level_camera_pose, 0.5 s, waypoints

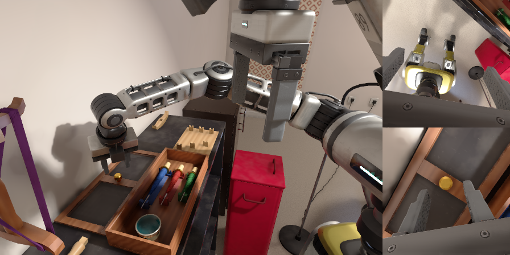R -210 392 512, -16 94 31, 88 -1 47, 46. L 84 123 283, 0 100 0, -14 0 99, 110. Base. Camera 469, 0 47 88, 100 0 0
R447598378484594531588499547046 L521531321500600500486500599110 B500500500

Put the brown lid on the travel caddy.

R446610380484594531588499548046
